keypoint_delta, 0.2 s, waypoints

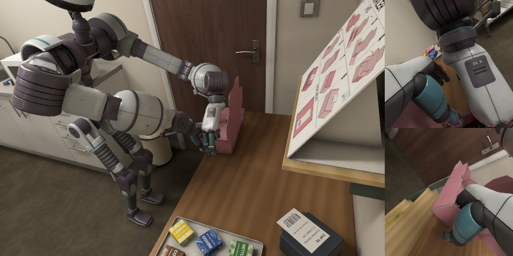R -35 709 825, 38 90 -21, 37 6 93, 31, tips 21 34 153, 30 87 153, 6 84 153. L -7 639 772, 11 99 -2, 33 -2 94, 92, tips 28 -2 154, 30 -114 155, 6 -114 155. Base. Camera 1576, -9 58 81, 99 16 0

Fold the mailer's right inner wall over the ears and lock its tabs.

R500502501485497458516502542t500480500i501537498m500518501 L501472570493507517512490456t493517496i500483498m500482498 B500500501
